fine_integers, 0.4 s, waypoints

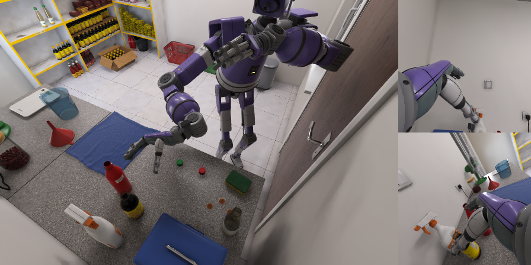R 475 -645 1095, 66 -66 -36, -70 -71 0, 96, tips 15 -12 123, 21 106 124, 4 106 125, -13 107 122. L 406 -374 1368, 9 -91 -41, -68 25 -69, 96, tips 15 12 123, 21 -106 124, 4 -106 125, -13 -107 122. Camera 841 -563 1632, -62 20 -76, 30 95 0
47460,-64515,109470,21101,-8681,14531,9600,1497,-1206,12306,2108,10569,12422,398,10637,12531,-1252,10675,12160,40576,-37363,136788,9442,-22025,14725,9600,1505,1199,12309,2107,-10569,12422,399,-10623,12529,-1253,-10689,12155

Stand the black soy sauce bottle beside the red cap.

47440,-64527,109560,21091,-8685,14546,9600,1492,-1200,12307,2112,10562,12425,393,10631,12533,-1256,10666,12164,42567,-36535,129067,14120,-17437,10501,9600,1506,1198,12309,2108,-10566,12423,400,-10620,12530,-1253,-10688,12155
